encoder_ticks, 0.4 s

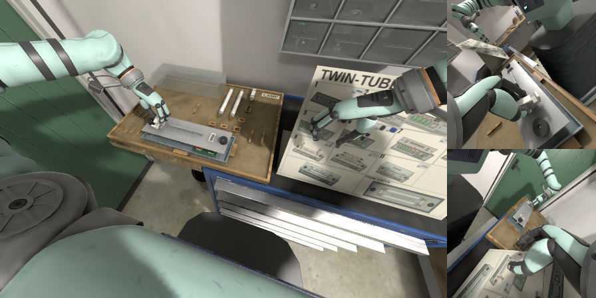R joints 111 82 -90 126 144 -57 -13, 359 -124 1144, 0 0 -100, 10 100 0, 32, tips 12 17 104, 20 62 105, 5 62 105. L joints 73 99 -74 107 163 -85 -50, 368 338 1056, -10 2 -99, 3 100 2, 8, tips 13 -29 104, 21 -50 105, 4 -48 105. Torso joints 287. Base. Head 18 52. Camera 105 24 1403, 52 19 -83, 31 -95 -2
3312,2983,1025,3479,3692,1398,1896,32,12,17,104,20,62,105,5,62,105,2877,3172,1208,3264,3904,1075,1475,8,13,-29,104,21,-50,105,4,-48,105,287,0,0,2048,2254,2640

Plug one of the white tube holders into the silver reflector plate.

3316,2984,1026,3478,3695,1395,1898,33,13,17,104,20,62,105,5,61,105,2740,3127,1384,3229,3911,982,1578,0,16,-50,95,18,-38,101,4,-39,100,285,0,0,2048,2253,2640
